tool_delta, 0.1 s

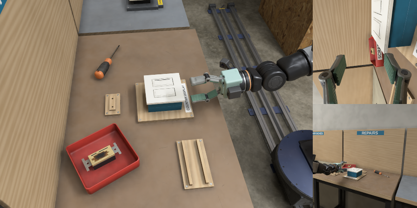R 111 590 536, -98 13 -13, 13 99 2, 67. Base. Camera 700, 0 77 63, 100 0 0

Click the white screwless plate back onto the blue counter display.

R515484520466495501527
